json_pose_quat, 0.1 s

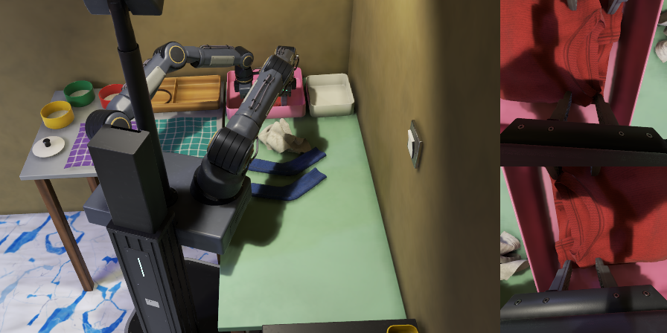R 678 -175 27, 0 5 -100, 94 33 1, 41. L 633 -42 28, 3 -4 -100, -95 -33 -2, 41. Base. Camera -1040 -708 1368, 68 28 -68, 33 -94 -6
{"right": {"position": [0.678, -0.175, 0.027], "rotation": [0.016, -0.579, -0.815, -0.020], "gripper": 0.041}, "left": {"position": [0.633, -0.042, 0.028], "rotation": [0.009, 0.814, -0.581, 0.026], "gripper": 0.041}, "base": [0.000, 0.000, 0.000]}

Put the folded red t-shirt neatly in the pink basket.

{"right": {"position": [0.678, -0.174, 0.027], "rotation": [0.017, -0.579, -0.815, -0.020], "gripper": 0.037}, "left": {"position": [0.634, -0.042, 0.027], "rotation": [0.018, 0.814, -0.580, 0.023], "gripper": 0.037}}
